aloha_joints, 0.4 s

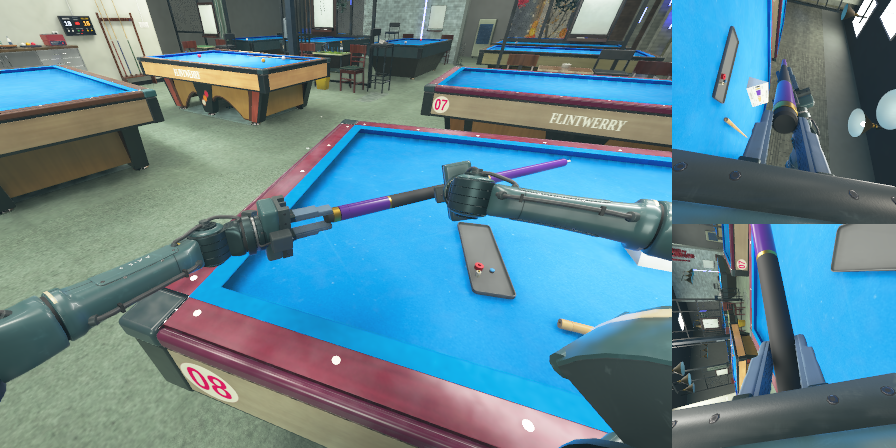R joints 67 80 -76 112 17 -70 -19, 527 -512 238, 70 -58 -41, -50 2 -87, 25. L joints 74 6 -90 61 -1 35 -18, 529 -199 242, -1 -100 -2, -5 -2 100, 26. Torso joints 371. Base. Head -24 36. Camera 110 -36 553, 74 -33 -59, -41 -91 0
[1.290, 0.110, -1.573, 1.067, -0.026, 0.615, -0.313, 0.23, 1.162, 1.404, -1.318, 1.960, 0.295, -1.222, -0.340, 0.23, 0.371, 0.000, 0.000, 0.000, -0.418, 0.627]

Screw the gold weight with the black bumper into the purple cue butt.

[1.254, 0.108, -1.502, 1.068, -0.160, 0.616, -0.735, 0.00, 1.188, 1.393, -1.307, 1.945, 0.381, -1.248, -0.444, 0.01, 0.371, 0.000, 0.000, 0.000, -0.416, 0.627]
